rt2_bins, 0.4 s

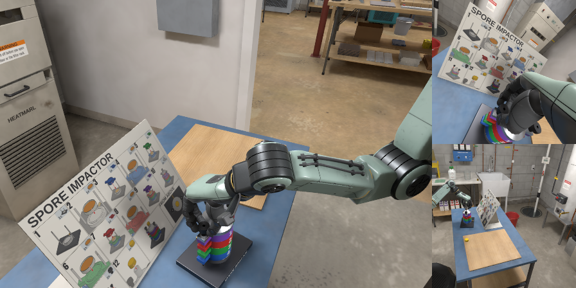R 239 487 962, 1 1 -100, 93 37 1, 16, tips 18 40 148, 32 74 150, 8 76 149, -14 51 67. Base. Camera -191 699 1520, 72 -39 -57, -46 -89 3

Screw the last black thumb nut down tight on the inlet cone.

0 128 128 128 128 128 107 255 128 128 128 128 127 127 128 128 128 128 128 128 128 128 128
